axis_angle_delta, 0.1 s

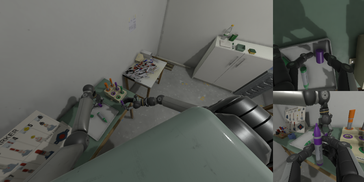R 474 -84 121, 40 90 -17, 90 -42 -9, 15, tips 0 -17 144, 23 16 146, 0 15 147, -23 16 146. L 622 117 30, -1 2 -100, 31 -95 -2, 28, tips 0 24 145, 23 -102 129, 0 -22 146, -23 -103 129. Base. Camera 120 -33 805, 52 -25 -82, -43 -90 0

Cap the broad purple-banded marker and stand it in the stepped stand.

right position: 0.0 0.0 0.0; gripper: 0.0; thumb: 0.0 2.6 -1.3; index: 0.0 -1.6 -0.7; middle: 0.0 -1.6 -0.7; ring: 0.0 -1.5 -0.6
left position: 0.0 0.1 -0.5; rotation: 0.75 0.66 0.04 0.1; thumb: 0.0 0.0 0.0; index: 0.0 0.1 0.1; middle: 0.0 0.0 0.0; ring: 0.0 0.1 0.1
base: 0.0 0.0 0.0
